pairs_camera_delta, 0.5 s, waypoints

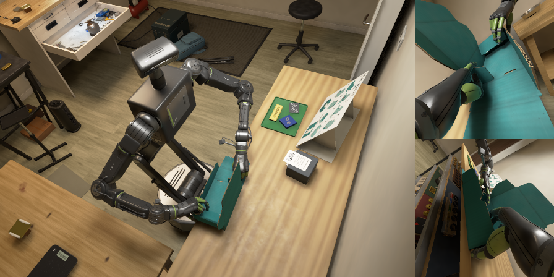R -28 338 1316, 65 54 54, 63 -78 1, 66, tips 18 -2 124, 24 87 126, 4 72 126, -9 42 64, -21 39 60. L 148 209 1441, 3 85 52, 16 -52 84, 0, tips 22 -87 79, 26 -144 96, 6 -40 64, -10 -38 58, -22 -38 54. Base. Camera 2138, -11 -60 -79

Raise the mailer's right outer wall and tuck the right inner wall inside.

R: position x=+1 y=+0 z=+2 rotation rx=+1.1 ry=+0.2 rz=+0.3 grip=-16 thumb thumb_x=+0 thumb_y=+1 thumb_z=+0 index index_x=+0 index_y=+1 index_z=+0 middle middle_x=+1 middle_y=-1 middle_z=+0 ring ring_x=-1 ring_y=-1 ring_z=+2 little little_x=+0 little_y=+1 little_z=-1 | L: position x=+2 y=+4 z=+10 rotation rx=+1.7 ry=+0.0 rz=-0.4 thumb thumb_x=+0 thumb_y=-1 thumb_z=-1 index index_x=-2 index_y=+6 index_z=+7 ring ring_x=+0 ring_y=+0 ring_z=+0 little little_x=+0 little_y=+0 little_z=+0 | base forward=+0 left=+0 turn_left=+0.0
